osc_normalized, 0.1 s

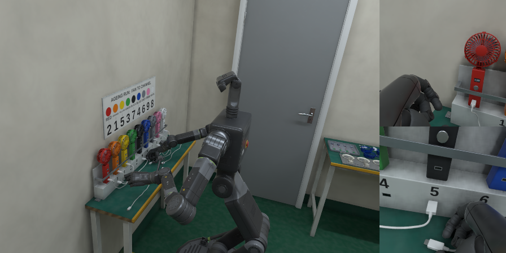R 561 -198 3, 9 44 -89, 98 -18 0, 9, tips 17 30 107, 18 64 108, 6 44 74, -10 40 66, -22 39 59. L 441 249 161, 67 -33 -67, -67 -66 -34, 12, tips 18 -28 107, 17 -66 108, 6 -44 74, -10 -40 66, -22 -39 60. Base. Camera -256 1358 1023, 30 -87 -38, -93 -36 7

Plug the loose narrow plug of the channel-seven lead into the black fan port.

[0.003, -0.001, -0.013, 0.000, 0.000, 0.000, 0.80, 0.000, 0.000, 0.000, 0.000, 0.000, 0.000, 0.000, 0.000, 0.000, 0.000, 0.000, 0.000, 0.000, 0.000, 0.000, -0.001, 0.003, 0.000, 0.000, 0.000, 0.000, 0.74, 0.000, 0.000, 0.000, 0.000, 0.000, 0.000, 0.000, 0.000, 0.000, 0.000, 0.000, 0.000, 0.000, 0.000, 0.000, 0.000, 0.000, 0.000]
